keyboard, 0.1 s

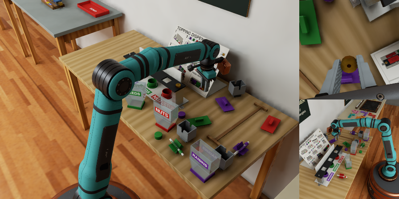R 257 865 1124, 1 100 -1, -36 1 93, 27. Base. Camera 1000, -2 64 77, 100 4 0

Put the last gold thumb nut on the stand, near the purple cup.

> a14 r11 w14 q4 x27
